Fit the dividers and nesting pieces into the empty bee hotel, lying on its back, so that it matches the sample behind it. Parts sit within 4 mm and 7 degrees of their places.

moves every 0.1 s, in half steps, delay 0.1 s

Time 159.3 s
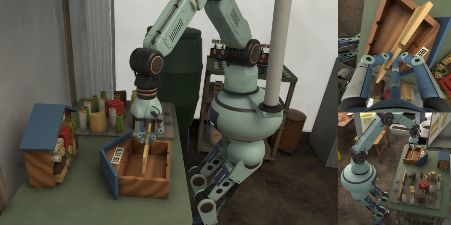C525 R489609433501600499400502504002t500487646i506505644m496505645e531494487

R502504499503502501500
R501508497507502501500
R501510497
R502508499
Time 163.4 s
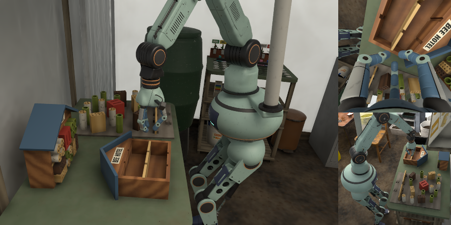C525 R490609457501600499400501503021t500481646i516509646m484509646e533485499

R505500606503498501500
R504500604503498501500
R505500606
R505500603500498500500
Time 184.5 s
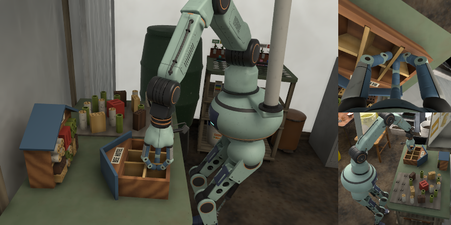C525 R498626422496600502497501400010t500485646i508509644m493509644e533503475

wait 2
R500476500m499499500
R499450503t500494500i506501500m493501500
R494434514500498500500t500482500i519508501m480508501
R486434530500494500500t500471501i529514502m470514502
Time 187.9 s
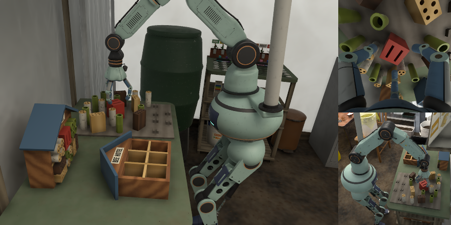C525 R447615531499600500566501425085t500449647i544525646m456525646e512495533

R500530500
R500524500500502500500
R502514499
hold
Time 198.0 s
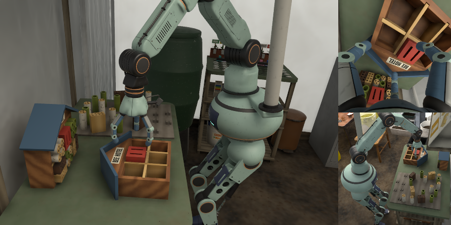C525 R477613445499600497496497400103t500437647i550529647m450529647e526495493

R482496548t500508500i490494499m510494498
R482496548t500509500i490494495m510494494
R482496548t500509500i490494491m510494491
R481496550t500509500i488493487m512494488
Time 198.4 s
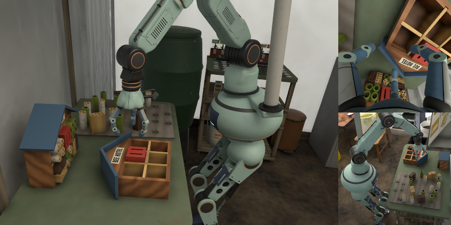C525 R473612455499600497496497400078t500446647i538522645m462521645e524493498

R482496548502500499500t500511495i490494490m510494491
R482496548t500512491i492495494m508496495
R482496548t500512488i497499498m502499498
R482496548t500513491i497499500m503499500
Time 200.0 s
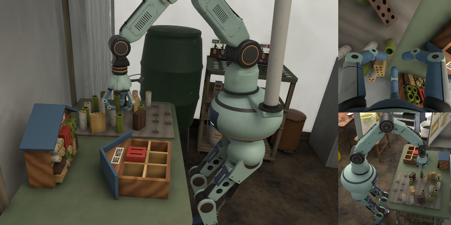C525 R458613495500600499495499400035t500474633i522513633m478512633e518491517

R496520509501500502500
R498516505
R501514502
hold
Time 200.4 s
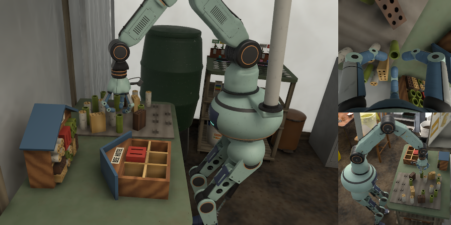C525 R457617498499600500495500400035t500474633i522513633m478512633e516493517

R500502500
hold
hold
R500516500
R497530499t500505500i495497500m504498500
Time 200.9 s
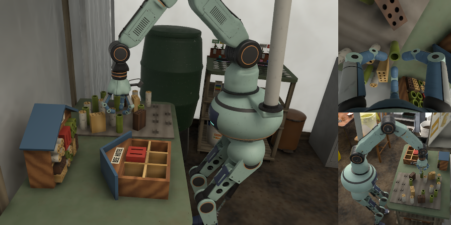C525 R457618498499600500495500400035t500474633i522513633m478512633e515494517

R497522499
R500508500m505498500
Rt500503500i495497500m505498500
Rt500503500i495497500m504498500
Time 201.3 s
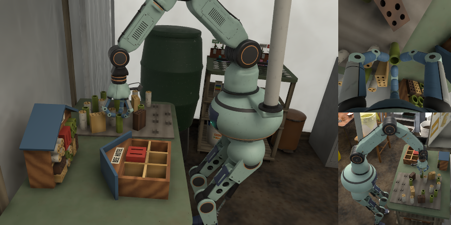C525 R456622498499600500495500400026t500479633i518510633m481511633e513496516

Rt500499499i499499499m501499499
Rt500501498i496498497m503498497
Rt500502498i495498496m505497497
R500498500t500503499i495498497
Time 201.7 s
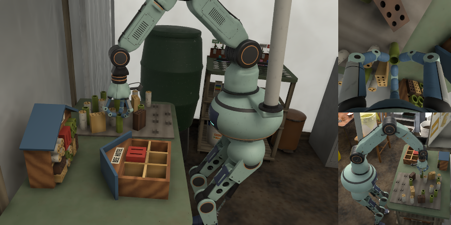C525 R456622498499600500495500400023t500479632i516509633m483510632e513496516

R500482500
R500460500t500504498i495497497m506497497
R500434500t500505498i495496497
R499416498t500505497i494495496m507496495
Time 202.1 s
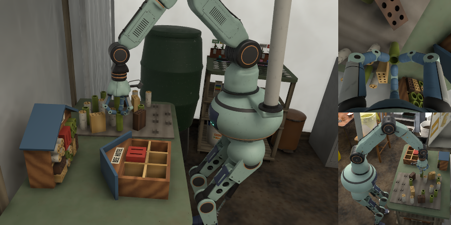C525 R456618498499600500495500400023t500479632i516509632m483509633e515494517

R504414491
R509420478
R520438452
R532462425
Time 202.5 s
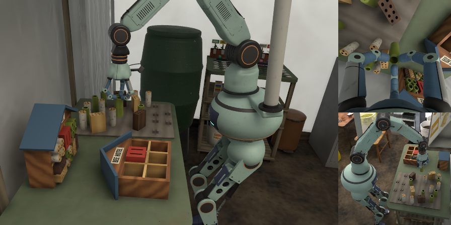C525 R457600496499600500495500400022t500479632i516509632m483509632e524485518

R540480408
R541492405500498500500
R543500404
R542502407499498498500
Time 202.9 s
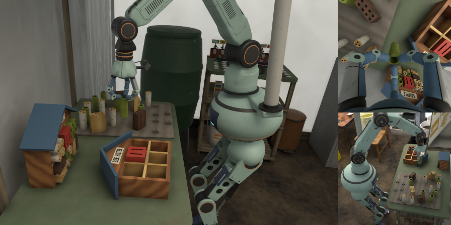C525 R465594478499600500495500400022t500479632i516509632m483509632e529483512

R543502404
R540504408
R537508418
R530514435i495494497
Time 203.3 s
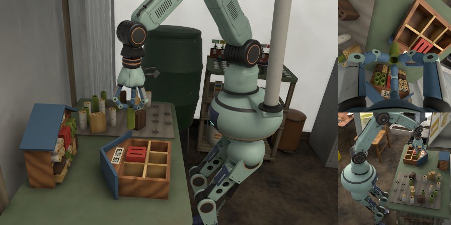C525 R474595457499600500496500400022t500479632i516509632m483509632e531485503

R518520460
R508522480
R503514492
hold
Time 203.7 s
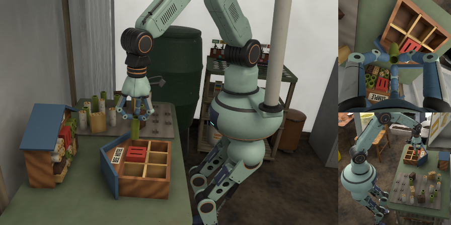C525 R479599447499600500496500400022t500479633i516508633m483509632e531487497

hold
R500516500499500498500
R499536498500500496500
R498550496501500493500
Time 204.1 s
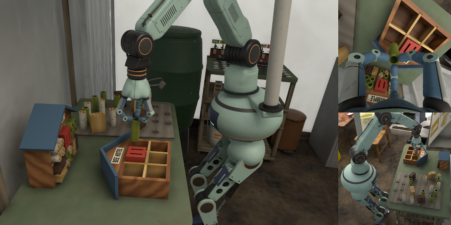C525 R479601447500600500496500400022t500479633i516508633m483509632e530488496

R496558497501500493500
R496566497
R495564494
R495552496500500500500
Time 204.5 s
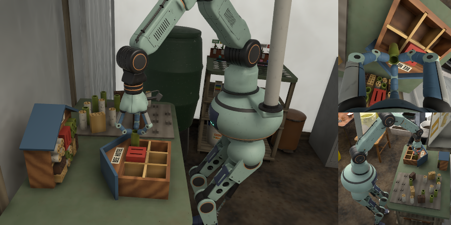C525 R478613446504600500496500400022t500479633i516508633m483509632e525496492

R496536497t500505498i496496497m505497498
R498520501t500502499i498499499m502499499
R500506500t500499500i501501500m499501500
Rt500496500i503502500m497502500
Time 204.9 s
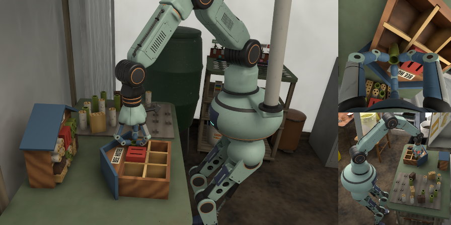C525 R478621445505600500496501400022t500479633i516508633m484509632e522501490

Ri504502500m496502500
Rt500498500i504503500m497502500
hold
hold
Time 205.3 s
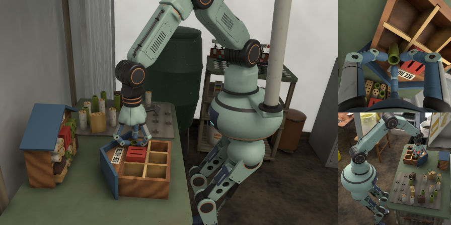C525 R478621445505600500496500400030t500475633i519510633m480511632e522501490

hold
Rm499501501
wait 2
R501480506t500498500i502501500m498501500
R499460516
R499456546
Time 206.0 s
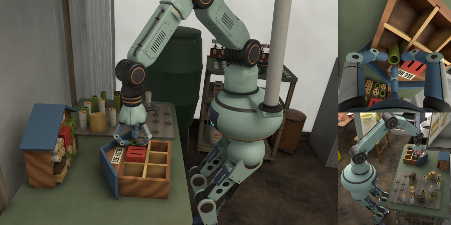C525 R478620446504600500496500400033t500475633i521512633m479512633e522500490

R499464577500502500500
R500478597501502502500
R498490606501502502500
R498498606501502502500
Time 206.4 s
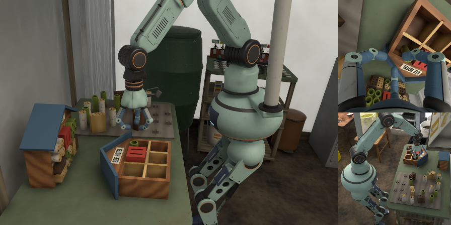C525 R477612461503600500495500400036t500474633i523513633m478513633e525491500

R498500606501502502500
R498500606501502502500
R498500611501504502500
R499500608
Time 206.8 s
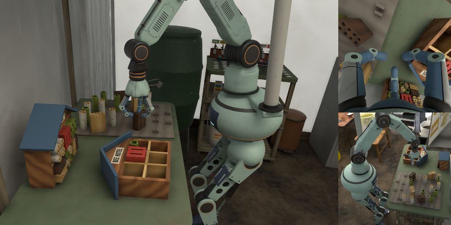C525 R477612484502600500494500400036t500474633i523513633m478513633e526485512

R498500606503502501500
R499500608501502502500
R499502604501502502500
R499510595501502502500
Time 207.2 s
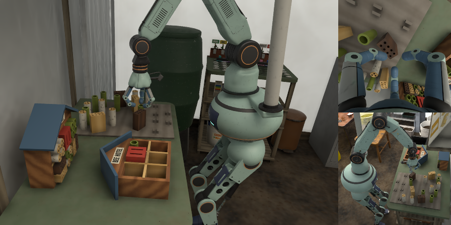C525 R477612508501600499492499400036t500474633i523513633m477513633e528481523

R498518580
R500526552503502501500
R500528527
R500518509
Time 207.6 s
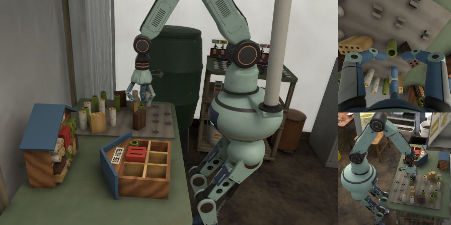C525 R477616525500600499490499400036t500474633i523513633m477513633e526482530

hold
hold
hold
R499516498
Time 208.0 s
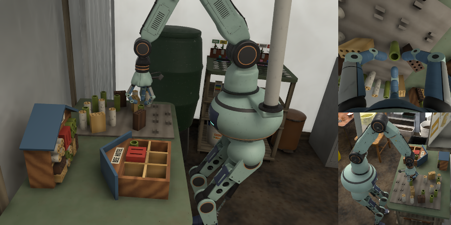C525 R477618526500600500490500400036t500474633i523513633m477513633e524483530

R499530498t500506500i495497500m505498500
R498524501
Ri495497500m505498500
Rt500503500i495497500m504497500
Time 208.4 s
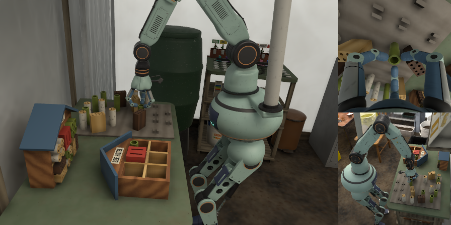C525 R476622526500600500490500400029t500478633i520511633m480511633e521485530

Rt500498500i499500499m504497500
Rt500500499i497498498m502498498
Rt500502497i495497496m504498496
Rt500503498
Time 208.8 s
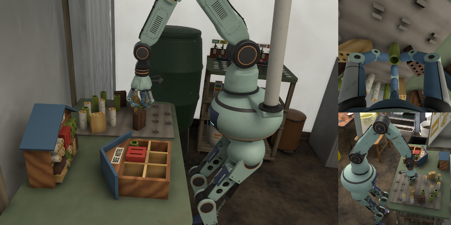C525 R476622526500600500490500400025t500478633i518510633m483509633e521485530

R502498499t500504499m504499499
R500480500t500504499i495497498m504498499
R500458500m505498498
R500430500t500504498i495496498m505497497
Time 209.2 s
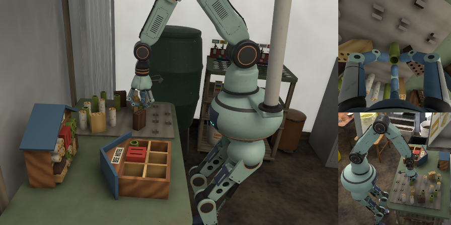C525 R477621526500600500490500400023t500479632i517510632m483510632e523484530

R501412497i495496497
R500410487
R501422470500500500500t500505497i494495496m506496496
R500444439m507496496
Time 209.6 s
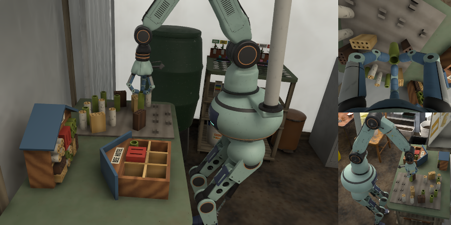C525 R477603525499600500490500400023t500479632i516510633m483509632e534476530

R504464411
R504484397i494494496
R504496394498502501500
R505500392
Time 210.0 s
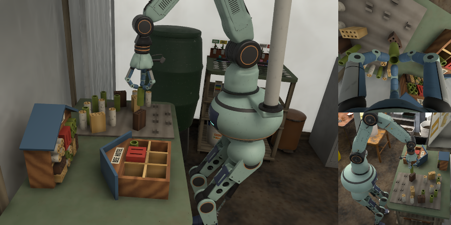C525 R477594508499600501490501401023t500479633i516509633m483509632e539473525

R506500389499502498500
R504502390
R504502394
R505502392
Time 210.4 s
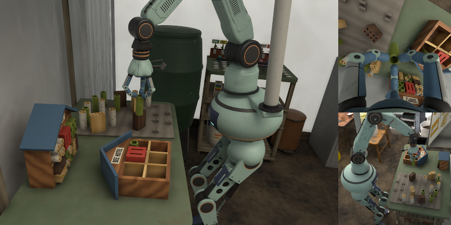C525 R478594484500600501488501401023t500479633i516509633m483509632e537476516

R505504396498502501500
R505508408
R504512424
R501520450i495494495
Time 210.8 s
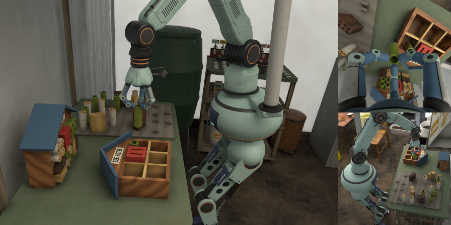C525 R479595462499600501488501401023t500479633i516509633m483509632e534481505

R501522475
R500514491
hold
hold
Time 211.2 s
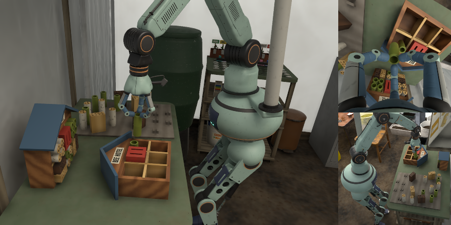C525 R480599454499600500488500401023t500479633i516509633m484509632e532485501

hold
R499514498
R498526496499500498500
R499532494501500497500t500506496i495494496m506497496
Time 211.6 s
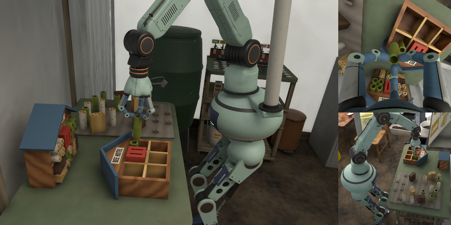C525 R480601454499600500488500401023t500479633i517509633m484509632e532485500

R500530491501500497500
R499536494501500497500
R497542499
R494554501
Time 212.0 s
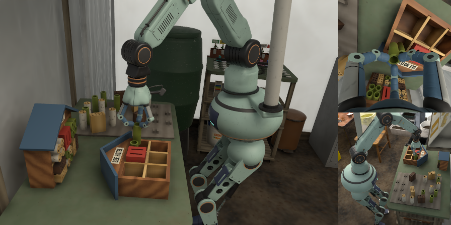C525 R479609453502600501488501401023t500479632i517508633m483509632e528490497

R490560503
R493552504t500505497i496496497m505497497
R495538503502500499500t500503498i497498498m503498498
R499520503t500501500i499499500m501500500
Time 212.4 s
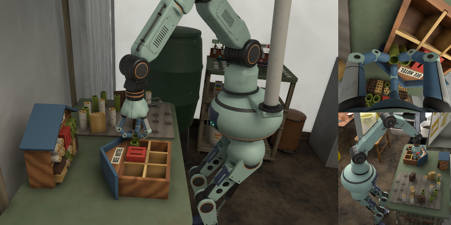C525 R478620453502600501488501401023t500479632i517507632m483509632e523496494

R500506500500500500500t500499500i501501500m499501500
Rt500496500i503502500m497502500
Rm496502500
hold
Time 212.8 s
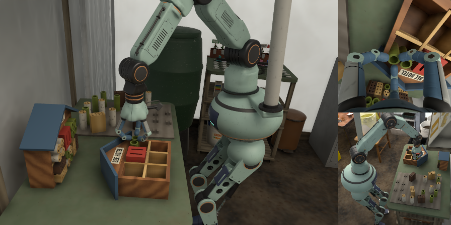C525 R478622453502600501488502401027t500477632i519508632m482510632e522498493

Ri502502500m498502500
Rt500501500i501502500
Ri501502500
Ri500502500
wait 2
R496478505t500498500i502501500m498501500
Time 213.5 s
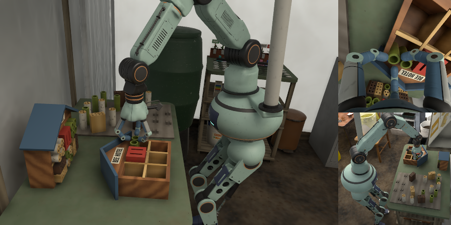C525 R478622453502600501488501401031t500476632i521512632m479512632e522498493

R490456512
R471454535
R451466559
R436480573498498501500
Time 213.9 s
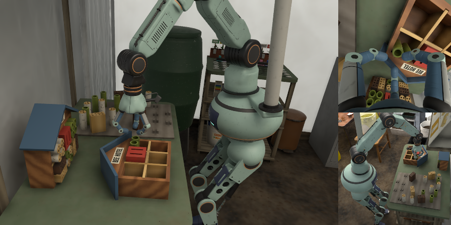C525 R475615457502600501488501401035t500475632i522513632m478513632e523494497

R428490579
R427496582
R428500584501500502500
R427502585
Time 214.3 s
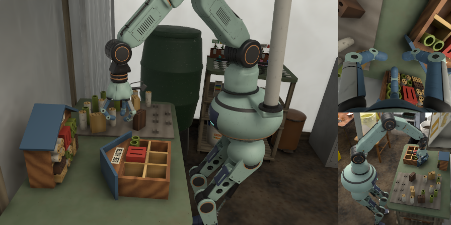C525 R460612474502600500489500401035t500474632i523513632m477513632e518494506

R428500584
R427500582501498502500
R428502584
R428500584
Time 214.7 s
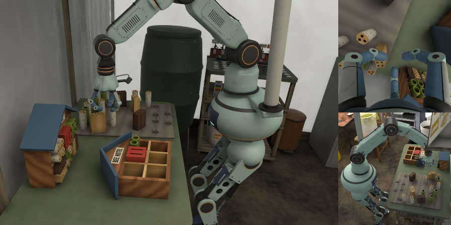C525 R444612492501600500489500401035t500474632i523513632m477513632e511499514

R427500582499500503500
R427502582
R431504580
R438510572501500502500
